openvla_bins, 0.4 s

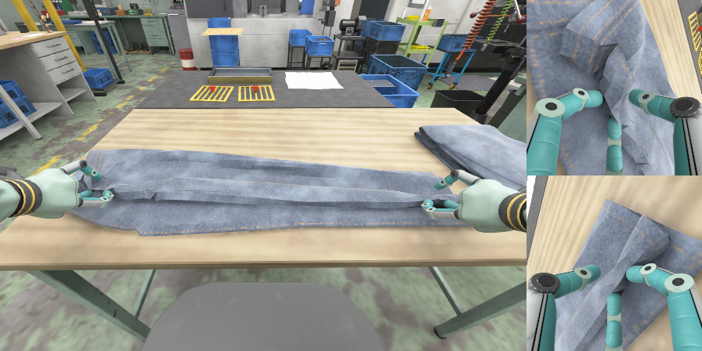R 405 52 479, 3 -3 100, -3 100 3, 35, tips 0 -27 146, 21 12 145, -21 12 145. L -399 32 501, 0 -3 100, -1 -100 -3, 35, tips 0 28 146, 21 -12 145, -21 -12 145. Base. Head 0 41. Camera 400, 0 -75 -66

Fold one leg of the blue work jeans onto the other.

128 128 128 128 128 128 116 128 126 128 129 128 128 128 128 128 128 128 127 128 128 128 114 128 129 128 128 128 128 128 128 128 128 128 128 128 128
